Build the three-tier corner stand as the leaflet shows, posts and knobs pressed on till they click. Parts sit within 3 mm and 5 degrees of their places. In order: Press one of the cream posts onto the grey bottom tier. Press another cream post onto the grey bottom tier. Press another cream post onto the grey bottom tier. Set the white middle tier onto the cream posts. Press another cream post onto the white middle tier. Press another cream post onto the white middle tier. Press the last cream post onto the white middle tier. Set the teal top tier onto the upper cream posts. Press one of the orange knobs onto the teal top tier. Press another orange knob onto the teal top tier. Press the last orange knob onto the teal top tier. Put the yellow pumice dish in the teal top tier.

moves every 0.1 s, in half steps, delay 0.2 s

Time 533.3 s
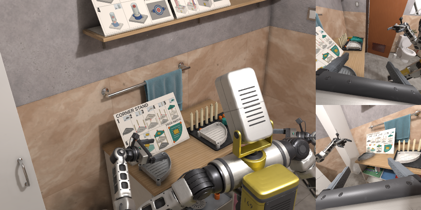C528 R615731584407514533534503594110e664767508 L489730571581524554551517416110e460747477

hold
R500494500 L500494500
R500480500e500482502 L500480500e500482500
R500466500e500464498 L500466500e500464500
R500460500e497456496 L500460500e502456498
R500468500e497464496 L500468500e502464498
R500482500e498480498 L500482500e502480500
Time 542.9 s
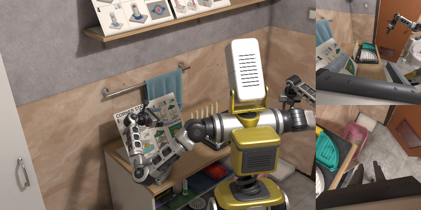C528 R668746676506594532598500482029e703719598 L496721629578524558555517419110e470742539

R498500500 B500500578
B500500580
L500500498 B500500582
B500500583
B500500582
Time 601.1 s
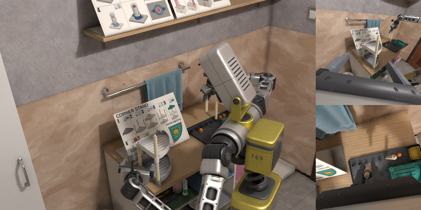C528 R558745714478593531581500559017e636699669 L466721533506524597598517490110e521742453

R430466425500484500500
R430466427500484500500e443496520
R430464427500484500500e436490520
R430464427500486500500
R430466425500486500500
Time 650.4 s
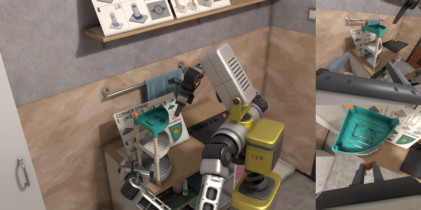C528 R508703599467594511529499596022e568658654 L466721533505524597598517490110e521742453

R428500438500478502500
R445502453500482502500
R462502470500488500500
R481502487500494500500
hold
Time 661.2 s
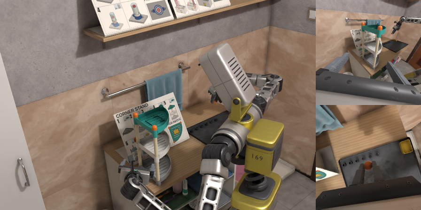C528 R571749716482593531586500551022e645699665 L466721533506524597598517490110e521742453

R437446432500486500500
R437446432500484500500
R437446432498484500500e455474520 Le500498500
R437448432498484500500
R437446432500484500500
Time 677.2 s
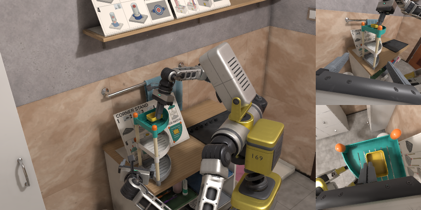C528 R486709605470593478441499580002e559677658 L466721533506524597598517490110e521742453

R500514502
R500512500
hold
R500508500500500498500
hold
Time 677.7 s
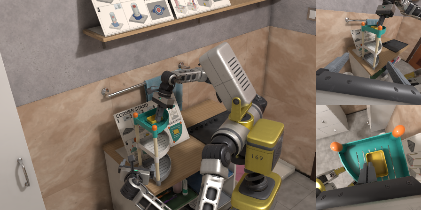C528 R486713605469593478441499580002e559679659 L466721533506524597598517490110e521742453

hold
R500500500500500500500
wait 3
R500500500500500500520
R500504500
R500506500
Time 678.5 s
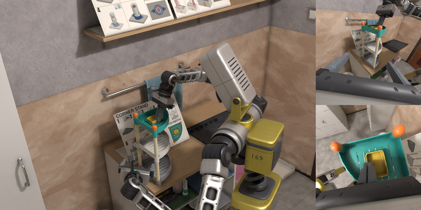C528 R486713605470593478441499580002e559679659 L466721533506524597598517490110e521742453

R500506500
R500502500
R505484503500502500500
R509464506500506498500
R524440510500512500500
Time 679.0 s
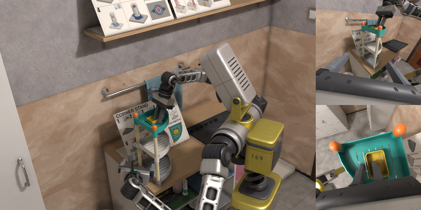C528 R486714605470593478441499581022e559680659 L466721533506524597598517490110e521742453

R543426511500518500508
R568432504500520500500
R589452496500520500513
R596472491500518500500
R596482489500518498500
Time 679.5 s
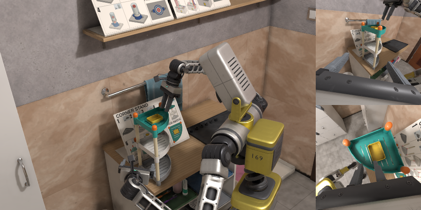C528 R496699607467593482451500587030e566672661 L466721533506524597598517490110e521742453

R577490488500514498500
R554494492500508498500
R528498495500504498500
R510500498500502500503
R500500500500500500500
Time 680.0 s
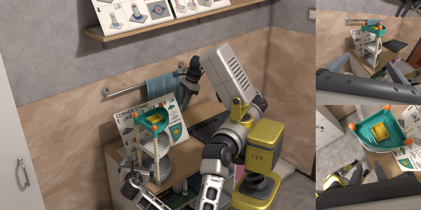C528 R518694605465593487464500593035e579668665 L466721533506524597598517490110e521742453

R500500500
hold
hold
hold
hold
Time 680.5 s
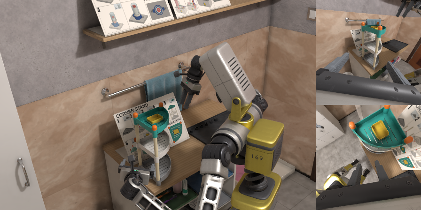C528 R519694605465593487464500593038e579667666 L466721533506524597598517490110e521742453

hold
hold
hold
hold
hold
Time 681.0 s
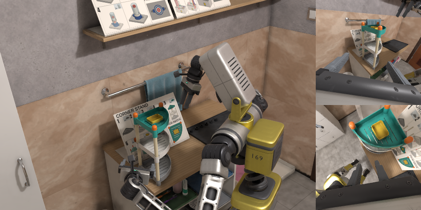C528 R519694605465593487464500593038e579667666 L466721533506524597598517490110e521742453

done
